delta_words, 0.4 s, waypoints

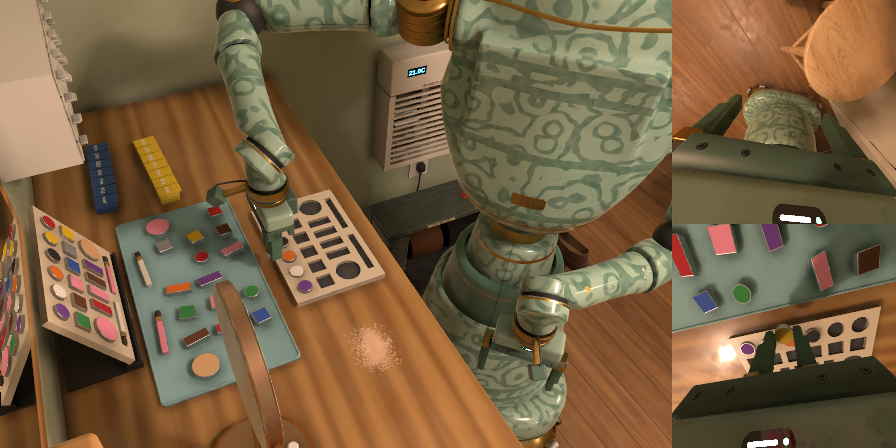R -105 793 750, 0 100 0, -41 0 91, 25. L 332 965 604, 0 100 0, -93 0 36, 110. Base. Camera 1651, 1 70 71, 100 -1 0

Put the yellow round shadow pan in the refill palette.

R left 4 down 14 away 77 tipaway 0 close 2 L right 0 tipaway 0 B500500500
